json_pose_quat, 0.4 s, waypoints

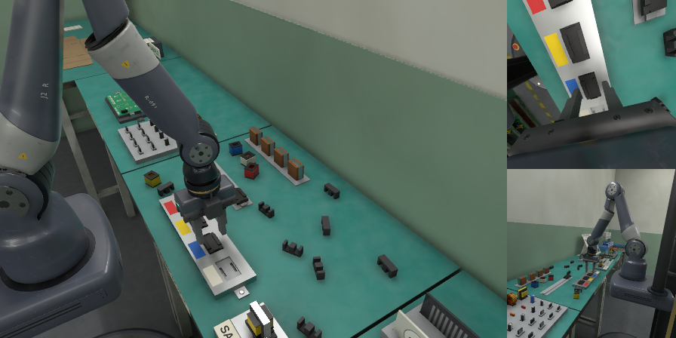R 357 -64 45, 0 0 -100, 100 0 0, 41. Base. Camera 170 -627 618, 38 72 -58, 87 -49 -5
{"arm": {"position": [0.357, -0.064, 0.045], "rotation": [0.001, -0.706, -0.708, -0.001], "gripper": 0.041}, "base": [0.000, 0.000, 0.000]}

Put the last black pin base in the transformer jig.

{"arm": {"position": [0.411, -0.013, 0.056], "gripper": 0.046}}
